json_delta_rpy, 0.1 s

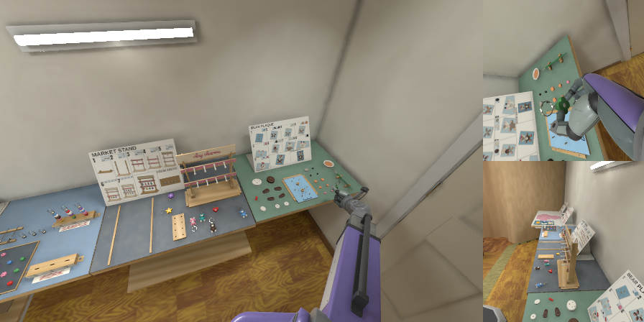R 691 -285 126, 88 46 -15, 23 -67 -71, 8, tips 18 27 104, 18 67 105, 6 33 78, -8 29 70, -18 31 63. Base. Camera 54 172 877, 74 2 -67, 2 -100 0

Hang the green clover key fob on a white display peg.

{"arm": {"position": {"x": 0.0, "y": -0.7, "z": -0.2}, "grip": 0.06}, "base": {"forward": 0.0, "left": 3.4, "turn_left": 0.0}}
